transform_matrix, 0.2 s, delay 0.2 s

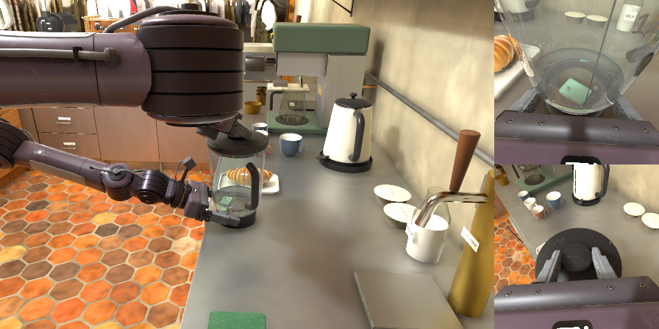R 634 -108 234, 81 14 -57, 17 -99 0, 49. L 624 -101 24, 77 -51 -38, -56 -83 0, 100. Camera 110 -706 513, 62 67 -41, 74 -68 2
right matrix: 0.565 0.168 0.808 0.634 0.098 -0.986 0.137 -0.108 0.819 0.002 -0.574 0.234; gripper: 0.049
left matrix: 0.314 -0.556 0.769 0.624 -0.213 -0.831 -0.514 -0.101 0.925 -0.002 -0.380 0.024; gripper: 0.100

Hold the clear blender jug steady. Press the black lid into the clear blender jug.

right matrix: 0.567 0.170 0.806 0.633 0.099 -0.985 0.138 -0.108 0.818 0.002 -0.575 0.234; gripper: 0.040
left matrix: 0.313 -0.555 0.770 0.624 -0.212 -0.832 -0.513 -0.101 0.926 -0.002 -0.378 0.025; gripper: 0.090
